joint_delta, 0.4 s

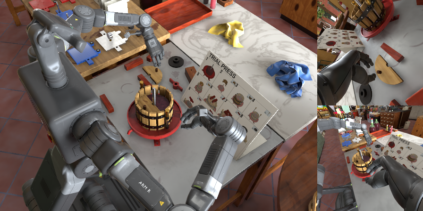R joints 36 78 -25 111 130 -75 -4, 320 -253 300, -48 47 -74, 71 71 0, 13, tips 15 33 124, 24 61 125, 6 61 126, -10 40 66, -21 39 60. L joints 82 41 -103 56 136 -66 -106, 549 262 87, 17 -4 -99, 21 98 0, 25, tips 15 -27 124, 23 -67 125, 6 -67 125, -10 -40 66, -21 -39 60. Torso joints 340. Base. Camera -122 -719 1185, 36 51 -78, 81 -58 0

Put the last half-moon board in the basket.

R500500500500500500500499t500500500i500500500m500499500r500500500l500500500 L449464519432500503458499t500500500i500500500m500500500r500500499l500500500 B500500500
